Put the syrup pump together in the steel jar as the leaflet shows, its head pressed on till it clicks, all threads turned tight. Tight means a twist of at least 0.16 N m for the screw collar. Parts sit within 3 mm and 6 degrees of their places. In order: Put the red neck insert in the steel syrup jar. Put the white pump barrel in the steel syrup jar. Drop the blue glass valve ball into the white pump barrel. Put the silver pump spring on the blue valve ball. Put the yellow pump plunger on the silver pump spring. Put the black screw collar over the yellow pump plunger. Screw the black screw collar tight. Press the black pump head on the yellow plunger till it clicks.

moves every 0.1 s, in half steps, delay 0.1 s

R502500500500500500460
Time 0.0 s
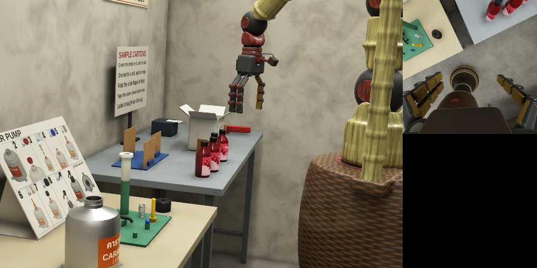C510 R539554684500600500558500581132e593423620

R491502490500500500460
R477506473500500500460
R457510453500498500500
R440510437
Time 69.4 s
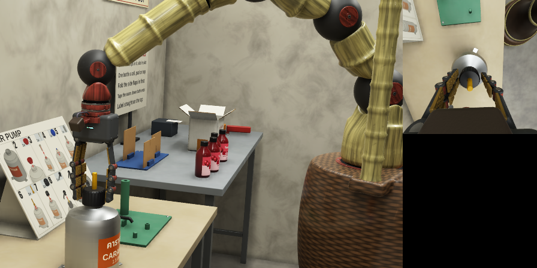C510 R443586547500600500600500495060e529463570

R502500501500380502500
R504498501500380500500
R502500501500380500500
R502500501500382500500
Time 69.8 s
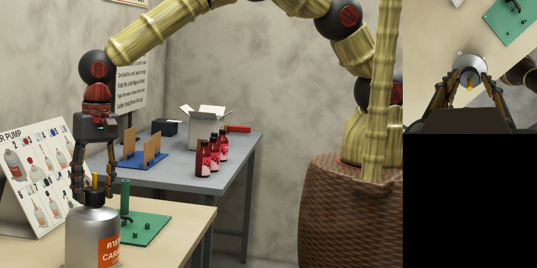C510 R443586547500600500575500566060e529463570

R502500501500382500500
R502500500500380500500
R502500501500380500500
R502500501500380500500
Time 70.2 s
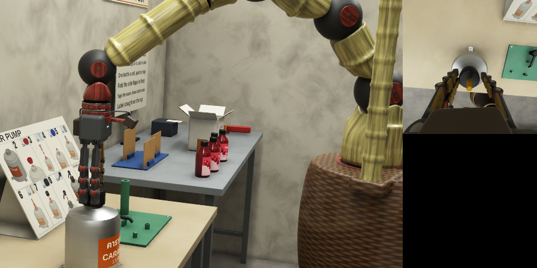C510 R443586547500600500487500599060e529463571

R502500501500382500500
R502500500500382500500
R502500500500380500500
R504500499498380500500
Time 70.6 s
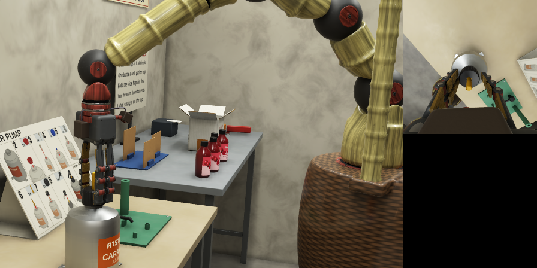C510 R443586547500600500422500563060e529463571

R504500499498380500500
R502500501500382500500
R502500500500382500500
R504500499500380500500
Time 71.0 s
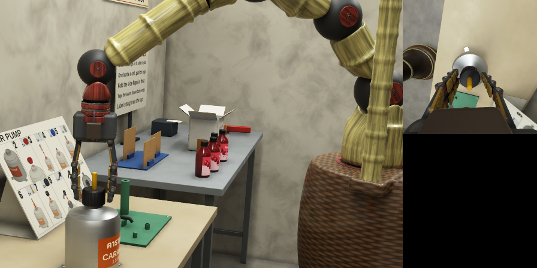C510 R443586547500600500405500470060e529464571

R504500499498384500500
R502500501498402500500
R502500501500426500484
R502500501500454502500
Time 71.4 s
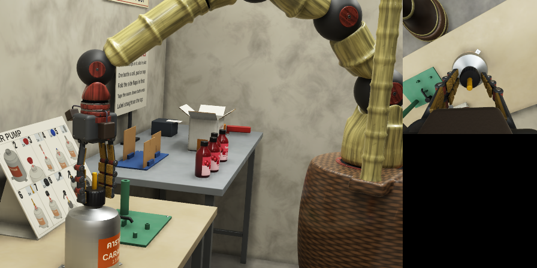C510 R443586547501600500453500412060e529464570

R504500499500478502500
R504500501500492500500
hold
hold
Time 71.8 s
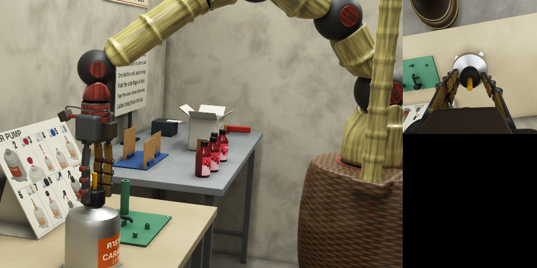C510 R443586547500600500468500405053e529464570

R502500501500504500500
R502500501500526500500
R502500501500552500493
R503500503500580500504
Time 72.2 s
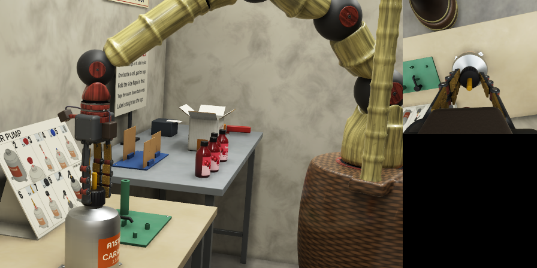C510 R443586547501600500456500410050e529464570

R503500503500600500500
R503500503500608500500
R503500503502610500500
R503500503502612500500
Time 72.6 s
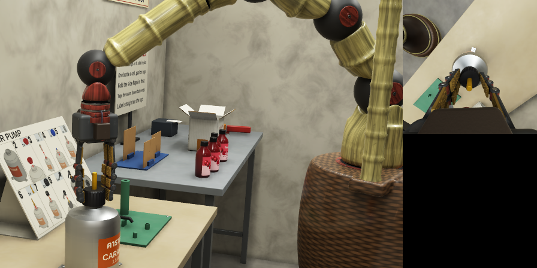C510 R443587547500600499412500452050e529464571

R503500503502612500500
R503500503502612500500
R503500503502612500500
R503500503502612500500
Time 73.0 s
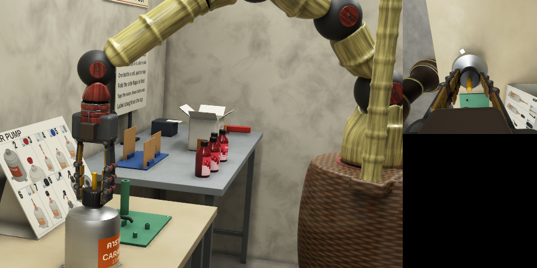C510 R443587547500600499405500531050e529464571

R505500503502612500500
R505500503500610500500
R505500503500610500500
R505500503501612498500
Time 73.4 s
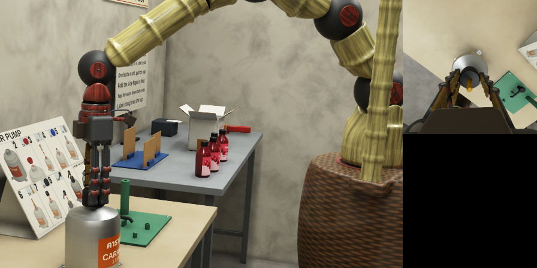C510 R443587547499600499457500590050e529463571

R505500503501612498500
R505500503500612500500
R505500503500612500500
R505500503502612500500
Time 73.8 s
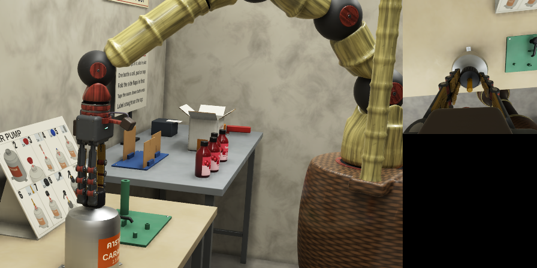C510 R443587547499600500546501589050e529463571

R504500501502612500500
R504500501500612500500
R504500501502608500500
R504500501501592498500
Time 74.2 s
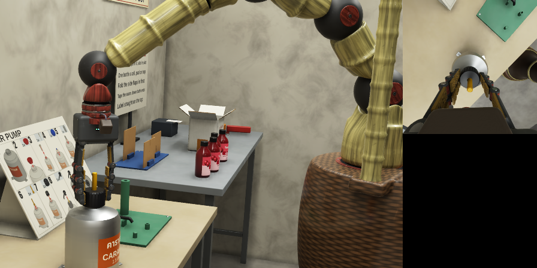C510 R443587547499600500593501538050e529463571

R505500503500570500500
R505500505500542500500
hold
Re488500495
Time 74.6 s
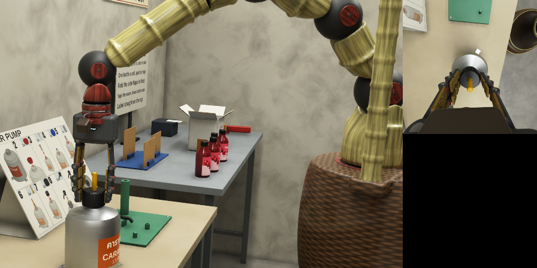C510 R443587547500600500599500489051e529463571

hold
hold
R504502501
R504502501500500500514
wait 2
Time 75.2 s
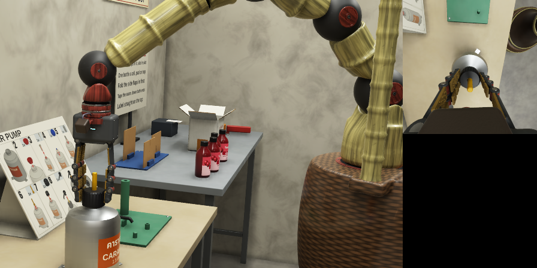C510 R443587547500600500599500488050e529463570

hold
hold
hold
hold
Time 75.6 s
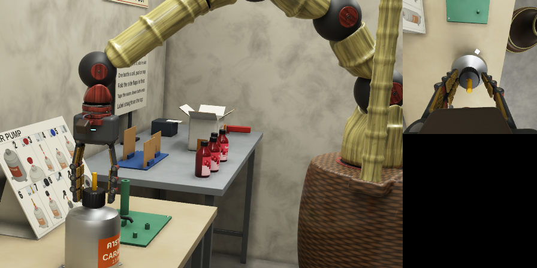C510 R443587547500600500599500488064e529463570

hold
R502476500
R502450500500498500483
R501424504500492500500
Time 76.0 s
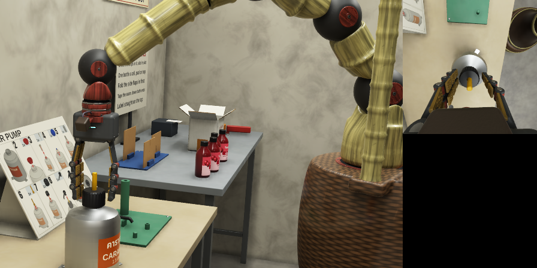C510 R443584547500600500599500488064e529462571

R502418514500486500500
R499430529500476500500
R499454546500468500500
R499482560500464500500
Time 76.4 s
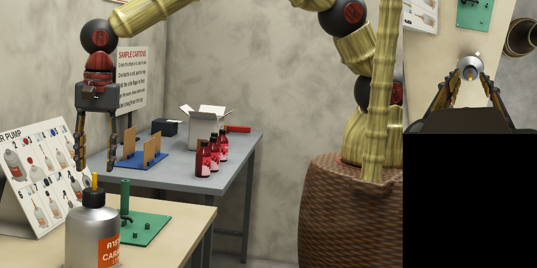C510 R443568553499600500600501505047e535454575

R499498568500462500500
R499512570500462500500
R500522574500464500500
R499530577502464500500
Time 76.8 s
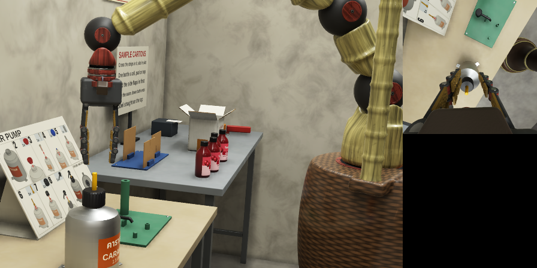C510 R442570568500600499595501532047e534453582

R500534579502462500500
R498540579500462500500
R498544581500464500500
R498548581500464502500
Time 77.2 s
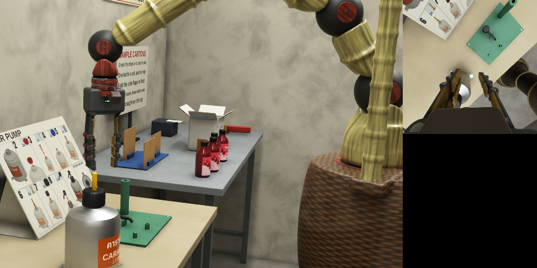C510 R442578584500600499583500556047e531456590

R500550581500464502500
R500556579500464502500
R498558579502462501500
R499560577502462500500
